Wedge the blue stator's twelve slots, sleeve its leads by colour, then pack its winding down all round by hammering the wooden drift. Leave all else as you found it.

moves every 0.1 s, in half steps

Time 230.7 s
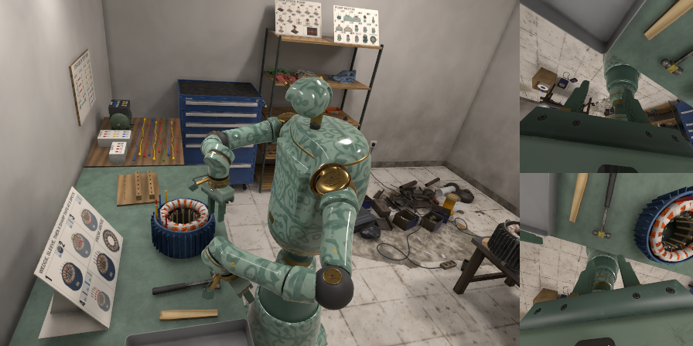C530 R480670468500600500431500572040e472635538 L507700419537590524445500583060e551640375

B511553430
R500500500 B511551433
B510548437
B509545440
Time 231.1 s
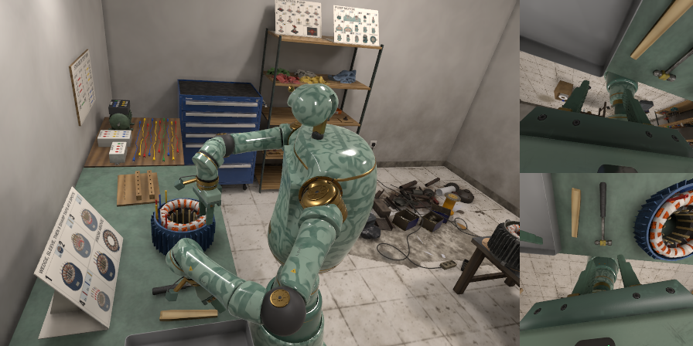C530 R472670464500600500447500585040e478635534 L488700410541590516463500593060e523640358

B508541445
B507537450
B506533456
B505529462
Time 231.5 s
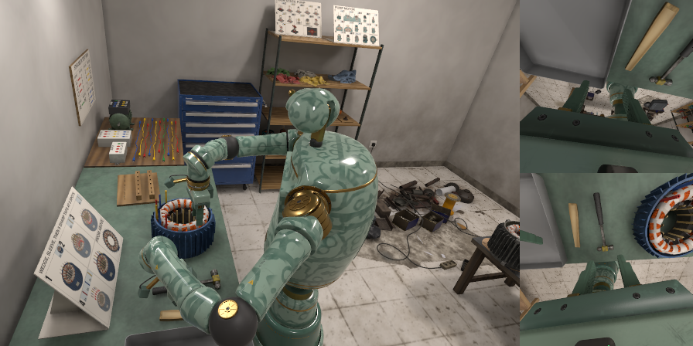C530 R466671463500600500459500591040e483635531 L475700407543590510476500597060e500640350

B505524468
B504520474
B502515481
B501509487
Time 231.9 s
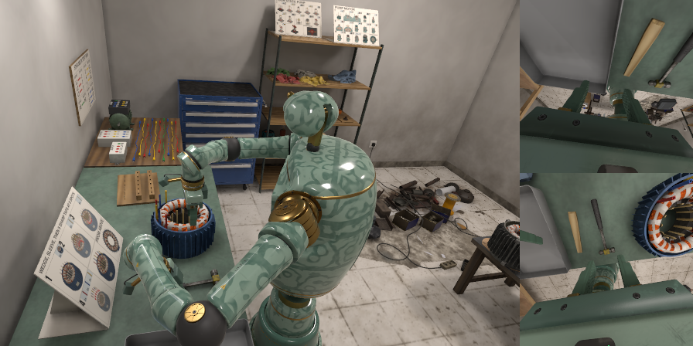C530 R462671462500600500468500595040e485635529 L465700406543590506485500599060e487640347

B501504494
hold
hold
hold
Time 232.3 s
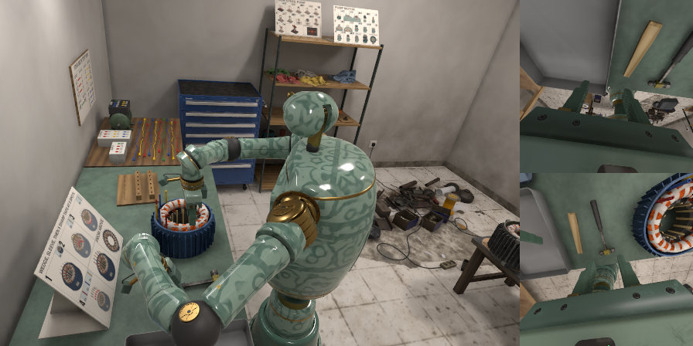C530 R462671462500600500469500595040e485635529 L465700406543590506487500599060e485640347

hold
E505499
E526495
E557489
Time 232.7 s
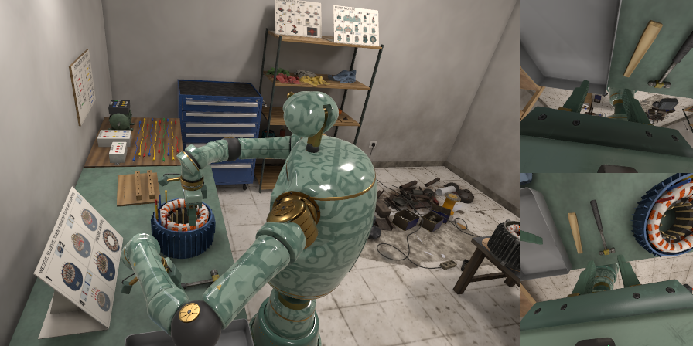C530 R462670462500600500469500595040e485635529 L465700406543590506486500599060e485640347

E591482
E616478
E626476
E619478
